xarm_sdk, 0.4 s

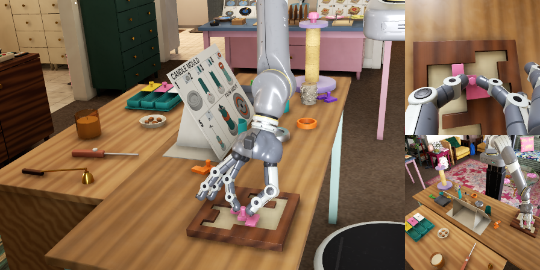R 390 591 49, 15 47 -87, 99 -12 10, 11, tips 0 -19 176, 30 96 176, 0 16 178, -30 95 176. Base. Camera 115 1490 613, 35 -86 -38, -93 -35 -6
arm.set_servo_cartesian([390.1, 591.0, 48.7, 173.2, -28.8, 86.4])
arm.set_gripper_position(64)
arm.move_thumb(0.0, -18.7, 175.7)
arm.move_index(30.3, 95.9, 175.8)
arm.move_middle(0.0, 16.0, 178.3)
arm.move_ring(-30.3, 94.8, 175.9)
base.move(0.0, 0.0, 0.0)

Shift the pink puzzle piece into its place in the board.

arm.set_servo_cartesian([390.3, 591.0, 48.4, 173.2, -28.8, 86.5])
arm.set_gripper_position(135)
arm.move_thumb(0.0, -26.5, 176.0)
arm.move_index(30.3, 117.7, 162.7)
arm.move_middle(0.0, 21.4, 178.3)
arm.move_ring(-30.3, 113.3, 165.8)
base.move(0.1, 0.0, 0.0)
